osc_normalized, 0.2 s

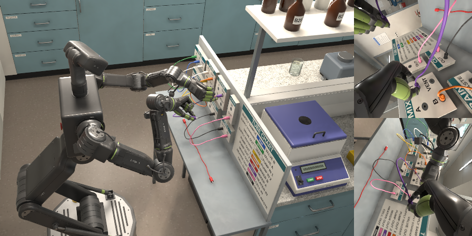R 491 -139 275, 71 -36 -60, 45 89 -1, 2, tips 15 34 124, 16 57 126, 7 45 62, -10 42 56, -22 41 51. L 642 -13 272, 95 1 -32, -1 100 1, 9, tips 15 -30 124, 15 -65 125, 7 -43 70, -10 -42 62, -22 -40 55. Base. Camera 2 -1329 1373, 25 71 -66, 96 -27 7

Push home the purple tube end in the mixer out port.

[0.000, 0.000, 0.000, 0.000, 0.000, 0.000, 1.00, 0.000, 0.000, 0.000, 0.000, 0.000, 0.000, 0.000, 0.000, 0.000, 0.000, 0.000, 0.000, 0.000, 0.000, 0.000, -0.021, -0.004, 0.001, -0.003, -0.067, 0.004, 0.83, 0.000, 0.000, 0.000, 0.000, 0.000, 0.000, 0.000, 0.000, 0.000, 0.000, 0.001, 0.006, 0.001, 0.001, 0.007, -0.002, 0.000, 0.000]
